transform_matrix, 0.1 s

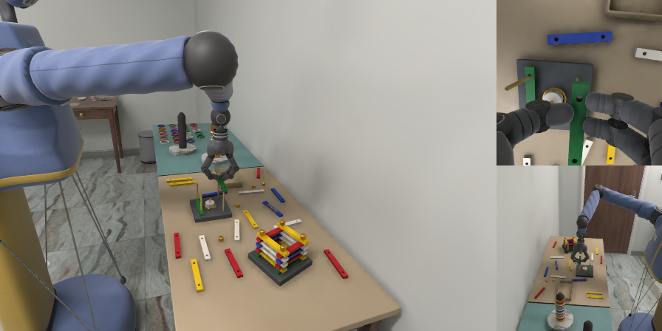R 682 -176 129, 1 0 -100, 100 -6 1, 11, tips 0 -18 159, 15 16 160, -15 15 160. Base. Camera 355 -1170 644, 38 84 -40, 92 -39 5
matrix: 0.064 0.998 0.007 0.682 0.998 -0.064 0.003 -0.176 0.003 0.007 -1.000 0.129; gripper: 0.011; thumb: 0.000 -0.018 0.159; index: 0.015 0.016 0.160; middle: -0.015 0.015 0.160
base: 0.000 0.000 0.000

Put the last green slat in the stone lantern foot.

matrix: 0.068 0.998 0.004 0.678 0.998 -0.068 0.002 -0.177 0.003 0.004 -1.000 0.126; gripper: 0.000; thumb: 0.000 -0.012 0.156; index: 0.015 0.013 0.159; middle: -0.015 0.008 0.156
